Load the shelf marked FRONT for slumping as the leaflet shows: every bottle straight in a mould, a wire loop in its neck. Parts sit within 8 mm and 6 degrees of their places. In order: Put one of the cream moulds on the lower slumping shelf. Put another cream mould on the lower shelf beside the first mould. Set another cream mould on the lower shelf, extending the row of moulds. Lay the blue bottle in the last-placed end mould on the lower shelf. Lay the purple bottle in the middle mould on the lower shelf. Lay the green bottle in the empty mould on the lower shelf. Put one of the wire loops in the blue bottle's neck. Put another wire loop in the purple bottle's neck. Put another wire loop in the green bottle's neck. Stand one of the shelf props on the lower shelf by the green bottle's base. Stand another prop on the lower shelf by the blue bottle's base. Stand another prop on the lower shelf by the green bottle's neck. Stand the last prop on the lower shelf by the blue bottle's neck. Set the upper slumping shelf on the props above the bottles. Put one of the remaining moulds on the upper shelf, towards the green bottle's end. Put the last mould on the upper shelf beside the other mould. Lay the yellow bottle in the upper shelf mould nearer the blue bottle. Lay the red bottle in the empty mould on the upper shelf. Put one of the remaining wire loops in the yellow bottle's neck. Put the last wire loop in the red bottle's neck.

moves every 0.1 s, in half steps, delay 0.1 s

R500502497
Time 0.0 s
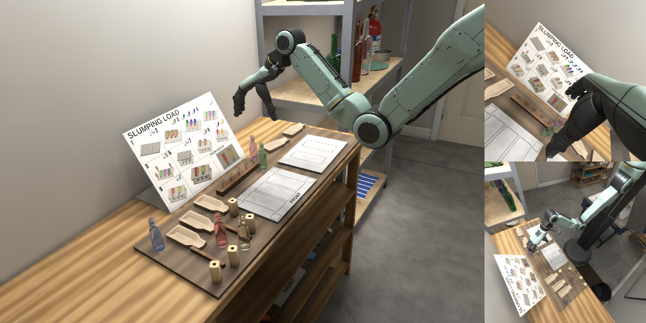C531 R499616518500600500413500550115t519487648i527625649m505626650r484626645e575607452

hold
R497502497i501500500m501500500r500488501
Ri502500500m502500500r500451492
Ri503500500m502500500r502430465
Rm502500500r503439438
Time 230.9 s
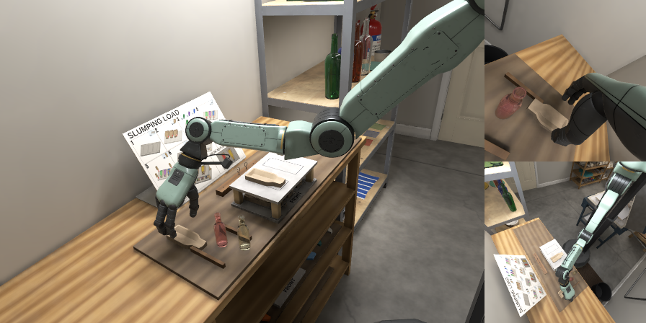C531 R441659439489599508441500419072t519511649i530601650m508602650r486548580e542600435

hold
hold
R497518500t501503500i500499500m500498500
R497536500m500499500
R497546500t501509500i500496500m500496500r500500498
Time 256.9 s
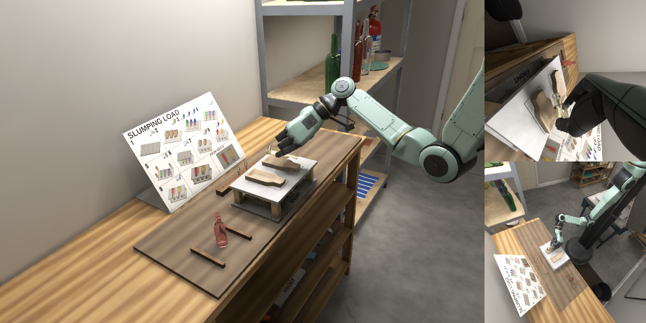C531 R519642498442571541442500419013t520534649i520579650m508554575r486552568e611621429

hold
hold
hold
hold
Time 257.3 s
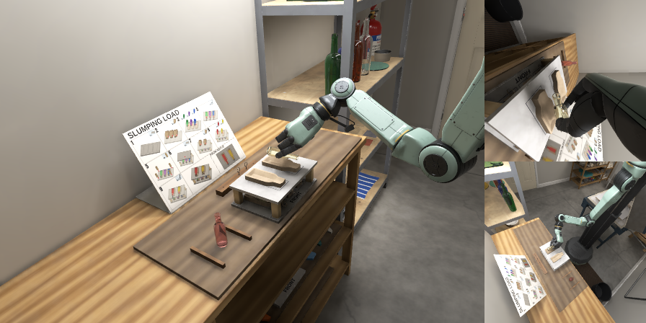C531 R519642498442571540442499418013t520534649i520579650m508554575r486552568e611621429

hold
R497500497
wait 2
R499504499
R499514499501502501500
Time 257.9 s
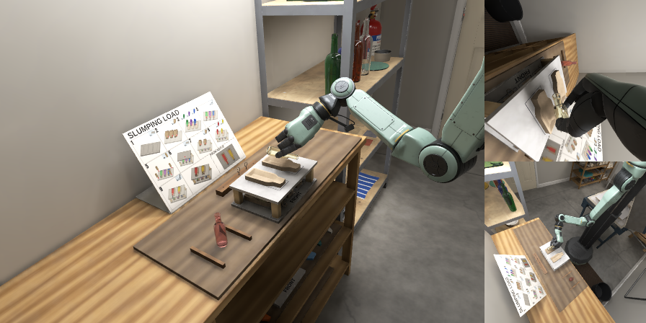C531 R519642498442571540442500418013t520534649i520579650m508554575r486552568e610621429

R499526499503502503500
R499530499
R499524499503500500500
R499516499
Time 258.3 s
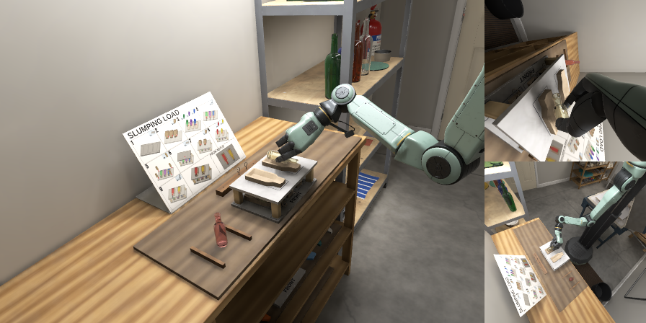C531 R519647498441569542442500419013t520534649i520579650m508554575r486552568e612622428

R500510497
R499506499
hold
R497502497
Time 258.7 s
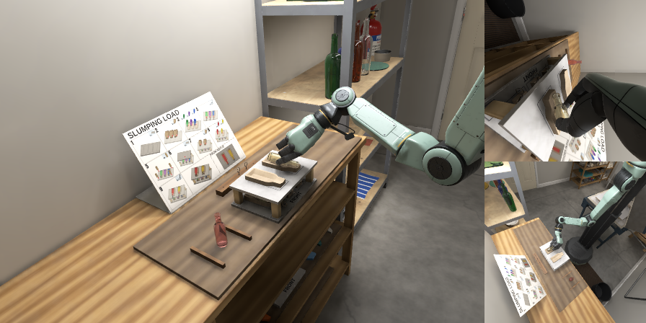C531 R519648498441569542442500419013t520534649i520579650m508554575r486552568e612622427

hold
Rt500510498i501490498
Rt500503499i500497499
Rt500499500i500501500
hold
Rt500499500i500501500
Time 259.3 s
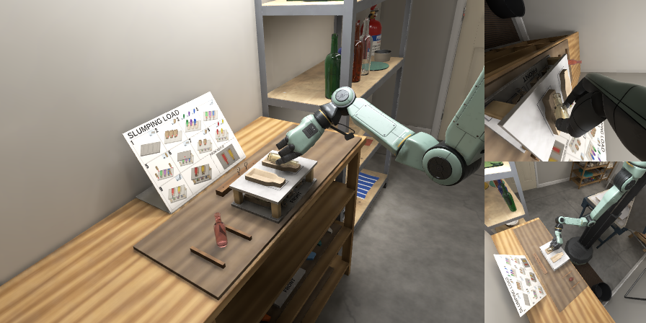C531 R519648498441569542442500419015t520533649i520580650m508554575r486552568e612622427

hold
Rt500497500i499503500
Rt500495500m500499502r500499502
Rt500496500i500502500m500499507r500498506
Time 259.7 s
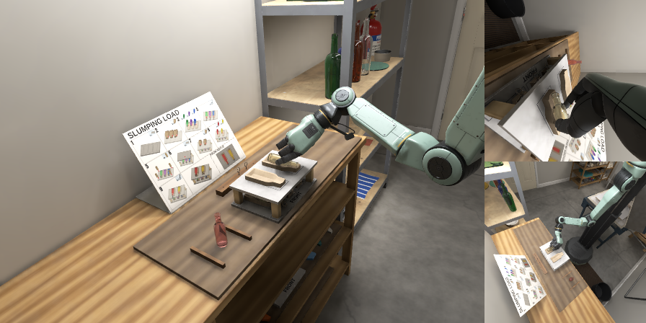C531 R519648498441569542442500419016t520532649i520582650m508554575r486552568e612622427

Ri500501500r500499506
Rm500500507r500499507
Rm500501505r500499506
Rr500498505
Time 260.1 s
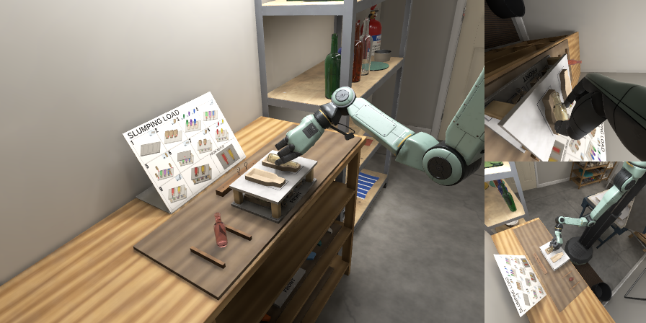C531 R519648498441569542442500419021t519528649i520584650m508553583r487550574e612622427

Rm500500503
hold
R499500499t500498500i500502500m500500502r500500501
R499484499t500495500i500504500m500500502
R494466494497502497500
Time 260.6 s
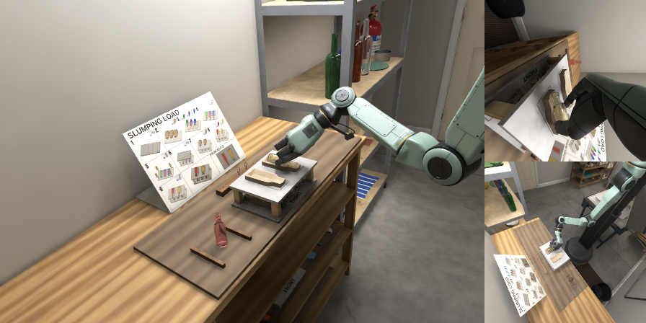C531 R519648498441569542442500419021t519528649i520585650m508553587r487548579e612622427

R479456481489512488500
R462456467482524478500m500499501
R453470457474530473500
R449486452469534471500
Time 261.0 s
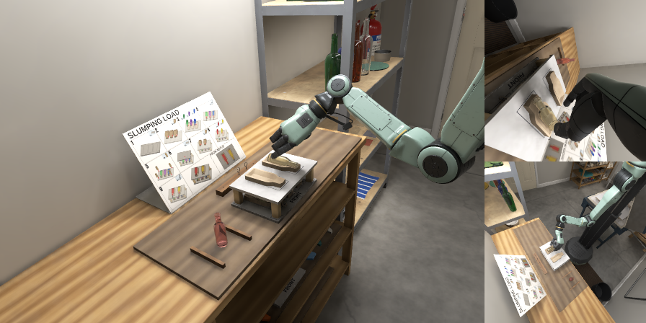C531 R516639494452577542434500425028t519524649i520588650m508553589r487549580e608621429

R446498452465536472500
R446506452461538474500
R446510452458538477500
R447512454457538481500
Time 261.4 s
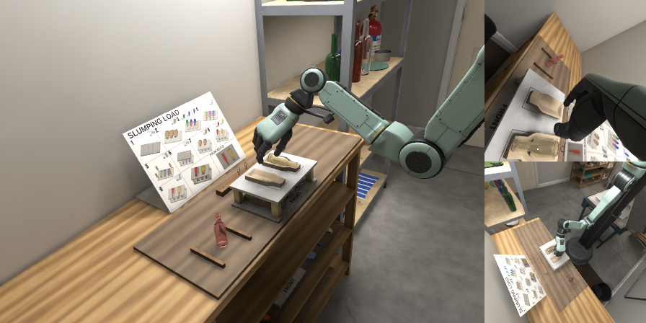C531 R506638483481594529416500446027t519523649i520588650m508552590r487549580e596617432

R447514454455538485500
R449516455455538488500
R450518454455540491500
R451520455453540495500
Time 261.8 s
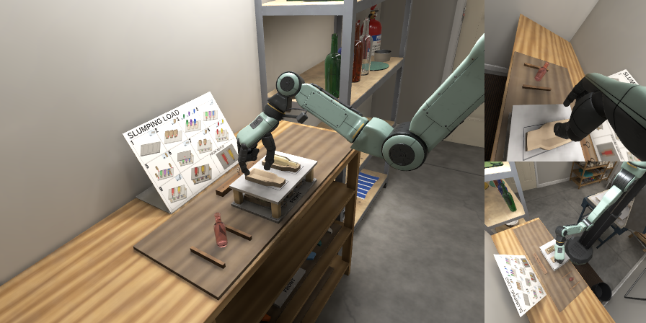C531 R495641472500600498404499473027t519523649i520588650m508552590r487549580e587612434

R454522455452538499500
R456522457453540503500
R457524455453540506500
R458524454455538508500
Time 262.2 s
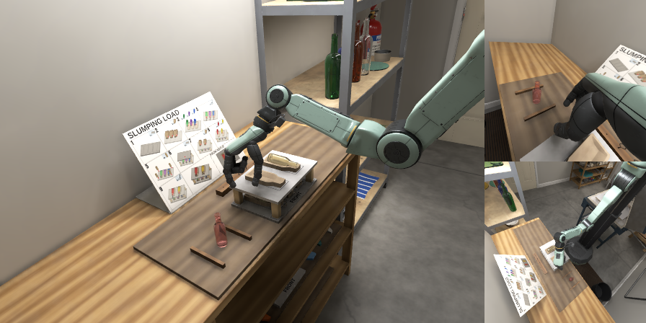C531 R485645460497593463400499504027t519523649i520588650m508552590r487549580e584612434

R464522460462534509500
R471518467469530511500
R479514476477522511500
R486512483486514508500
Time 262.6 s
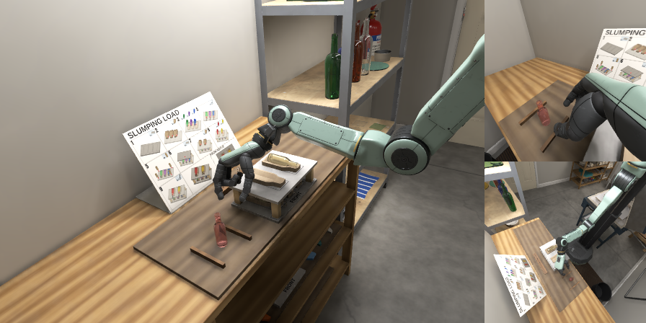C531 R476649450481577439404499529027t519523649i520588650m508552590r487549580e588614430

R492508489491510505500
R495506491
R497506494499502501500
R497504497
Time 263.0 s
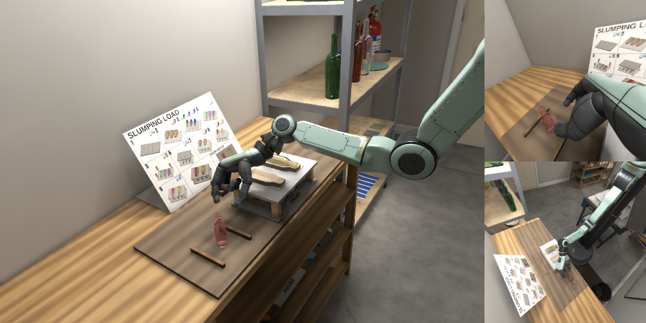C531 R474650448473571435407498537027t519523649i520588650m508552590r487549580e590616428

hold
hold
R493514490t500501500i500499500
R488526479499500499500t500505499i500495499m500500499r500500499
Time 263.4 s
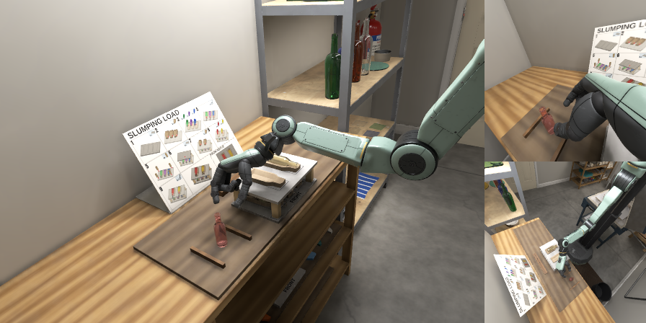C531 R474650447472571435407497537027t519523649i520588650m508552590r487549580e590616428

R484536466t500501500i499499500m499500500r500499500
R481542463r500499500
R481542463r500500501
R484538469i500501500
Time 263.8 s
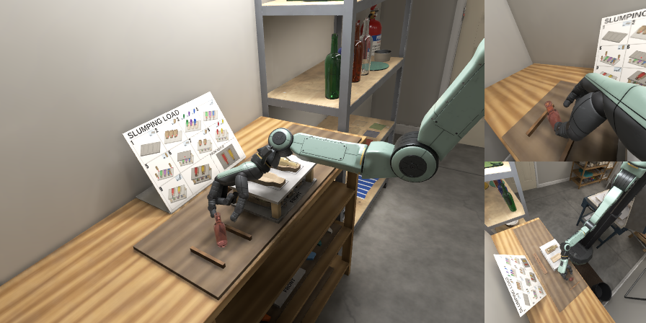C531 R471658440473570434407499537025t519525648i519587650m508552589r487548580e589616426

R488528476
R492520483501502499500
R495514489r500500499
R496510493
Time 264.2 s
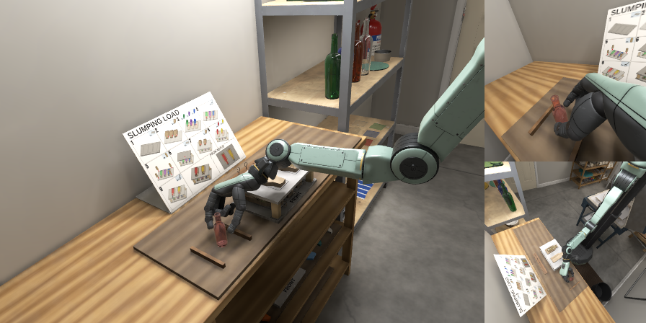C531 R469663435473571435407499538026t519525649i520587650m508552589r487548580e588616424

hold
hold
R499504499
hold
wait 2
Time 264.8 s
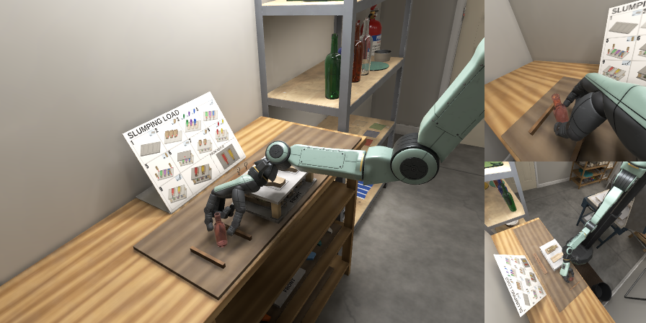C531 R468664435472571435407499538026t519525649i520587650m508552589r487548579e588616424

Rt500503500i500497500
Rt500505500i500495500
R499502499
Rt500504500i500495500
Rt500504500i500495500
Ri500495500
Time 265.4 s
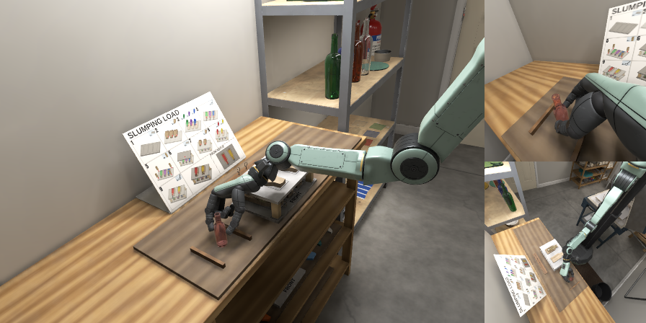C531 R469664435472571435407499538019t519530649i520583650m508552589r487548579e588616424

Rt500504500i501495500
Rt500499500i500499500
Rt501505499i501494499m500500499r500500499
Rt501510497i501489497m501500496r500500496
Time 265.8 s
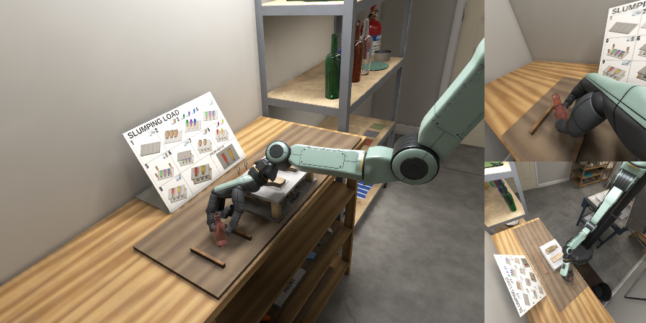C531 R469664435472571435407499538015t520532649i521579651m507552589r487548579e588616424

Rt501514497i502486496
Rt501513497m500500496r500500496
Rt501514497i502487497m500500496r500500497
Rm500500496r500500497
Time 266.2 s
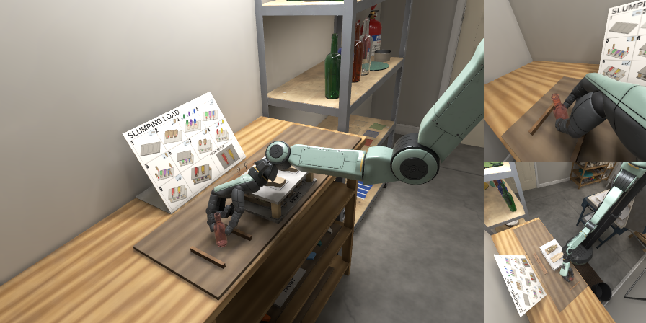C531 R468664435473571435407499538013t520533648i521577650m508552585r487548575e588616424

R499492499m500500496r500501497
R499476499i502486496m500500496r500501497
R500454503504496499500
R507432510511488495500m500500497r500501497
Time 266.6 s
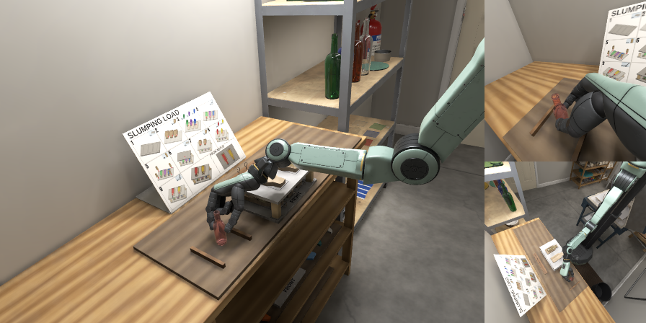C531 R468661435472571435407499538013t520533648i521578650m508552580r487549572e589616423

R514426520524478491500
R522436529536468488500m500501498r500501498
R528452534543462490500
R530466535545458492500i502487496m500502498r500502499
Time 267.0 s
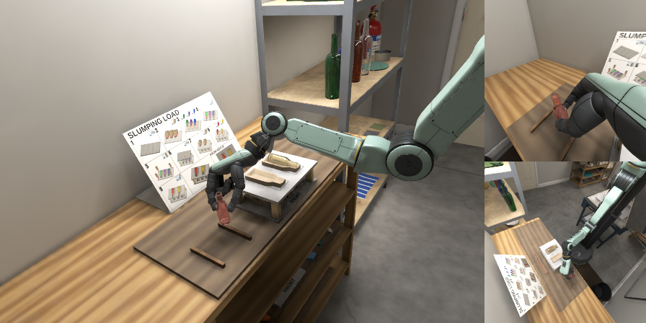C531 R472646440485583446403498523013t520533649i521577650m508553577r487550569e585614426

R532476533545458495500
R533482535547460497500
R535486533547460499500
R535492533545460504500
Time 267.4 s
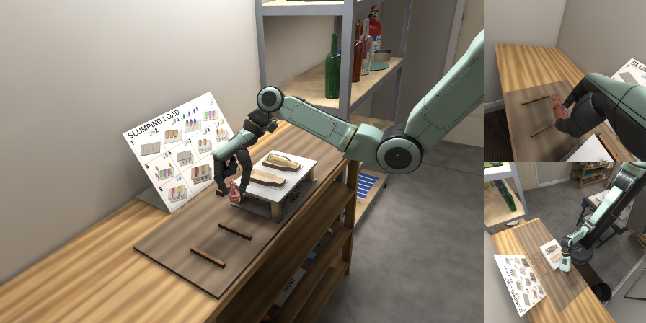C531 R480640450500597476400498492014t520533649i521577650m508555575r487552568e581611429

R536498535545462509500
R538500533545462512500
R539500532542460515500
R540500533541460516500
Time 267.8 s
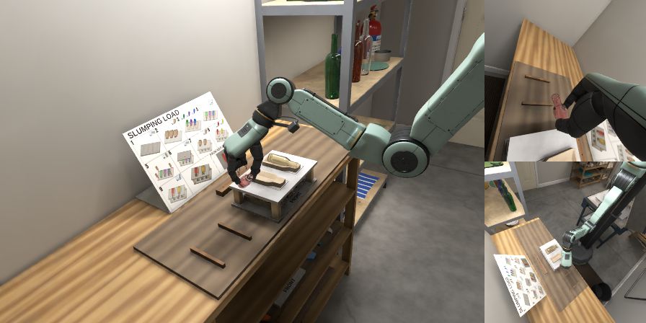C531 R489639459494599510407498462014t520533649i521577650m508555575r487552568e586614427

R540504536539462521500
R540508536538462525500
R539510535536464526500
R538510533531468526500
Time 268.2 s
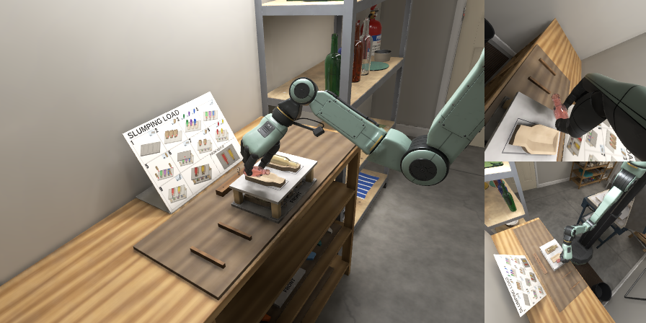C531 R497638469470589534423499436014t520533649i521577650m508555575r487552568e598619425

R531512529524472522500
R521514522517480517500
R512514513511486512500
R507512507508492509500
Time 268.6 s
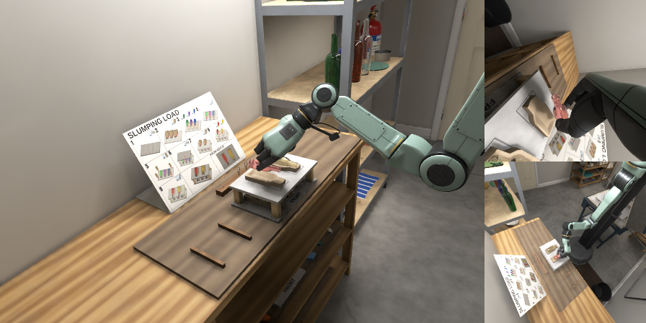C531 R503640476447575540439499421014t520533649i521577650m508555575r487552568e607622422

R504512504504496504500
R501510501503498500500
R499506501
R499506499500498500500
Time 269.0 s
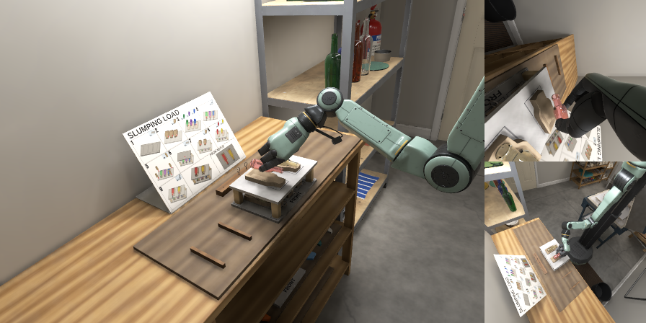C531 R504641478442571541442500418014t520533649i521577650m508555575r487552568e609623421

R497506497
hold
hold
hold
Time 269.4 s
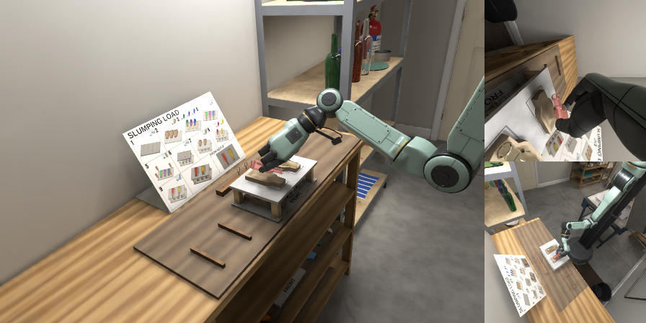C531 R504642478442571540443500418014t520533649i521577650m508555575r487552568e610623421

R499514499501504501500
R496528499503506503500
R497530497
R499524496
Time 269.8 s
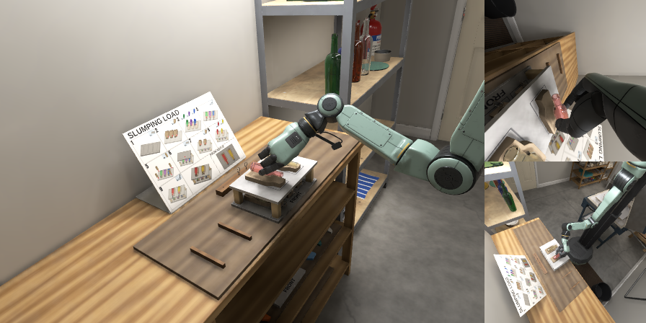C531 R504645478442569542441500419014t520533649i521577650m508555575r487552568e611623420

R497516497
R497510497
R499506499
hold
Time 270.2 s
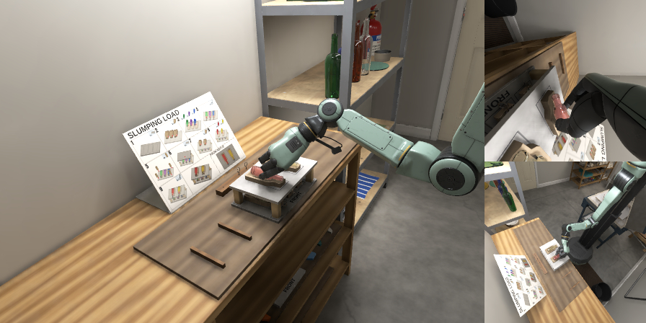C531 R504648478442569542441500419014t520533649i521577650m508555575r487552568e612623419

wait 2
Rt501507498i501494498
Rt499500500i500499500
Rt500499500i500501500
hold
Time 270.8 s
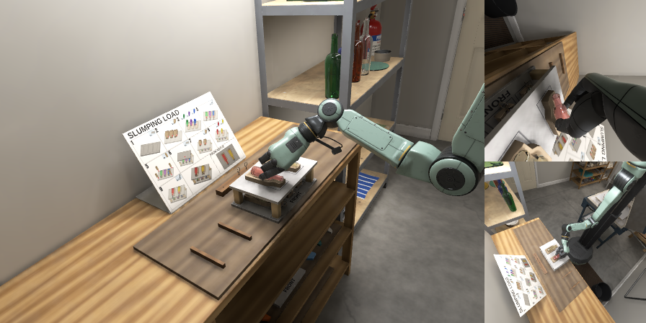C531 R504648478442569542441500419015t520532649i520578650m508555575r487552568e612623419

Rt500499500i500501500
hold
Rt500496500i499504500
Rm500499503r500499502
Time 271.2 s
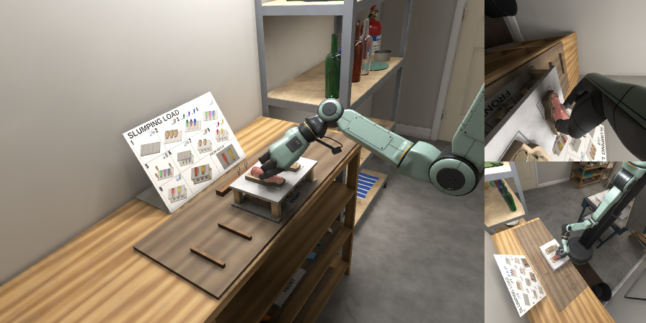C531 R504648478442569542441500419017t520531649i520579650m508555575r487552568e612623419

Ri499504500m500499507r500497507
Ri500502500r500497508
Rm500500507r500498508
Rm499502504r500499505
